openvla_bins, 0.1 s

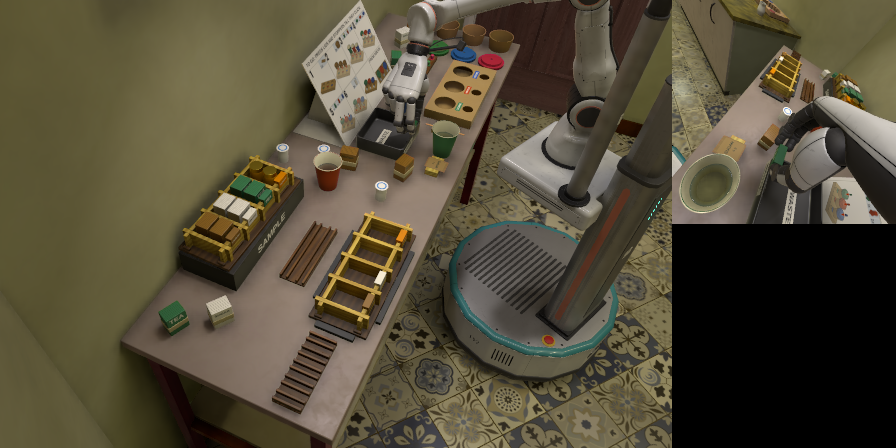R 222 -294 1678, 8 69 72, -49 66 -58, 34, tips 22 38 176, 34 94 178, 8 94 178, -14 61 79, -31 59 72. Base. Camera 1188, 1 -67 -75

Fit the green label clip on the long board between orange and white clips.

122 141 116 129 127 128 37 128 128 128 128 128 128 128 128 128 128 128 128 128 128 128 128 128 128
